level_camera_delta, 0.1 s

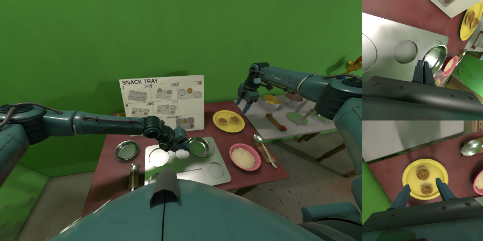R 335 435 523, -1 100 1, 14 1 -99, 66. L 23 478 290, 58 81 12, 79 -59 14, 4. Base. Camera 549, 0 72 69, 100 0 0

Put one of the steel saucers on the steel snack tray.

R500500500 L537507517500499500496
